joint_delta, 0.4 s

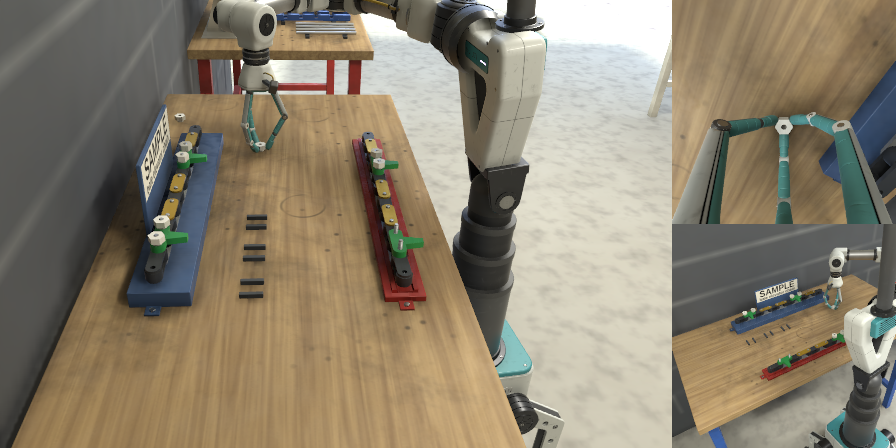R joints 101 62 -95 106 -88 89 -128, 493 -263 15, -1 0 -100, 99 -15 -1, 20, tips 0 -17 200, 15 8 200, -14 8 200. Torso joints 274. Base. Camera 585 1130 666, -17 -83 -53, -98 18 3

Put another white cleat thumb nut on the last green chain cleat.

R504499502500503505501483t500518494i477487490m523486490 B500500500
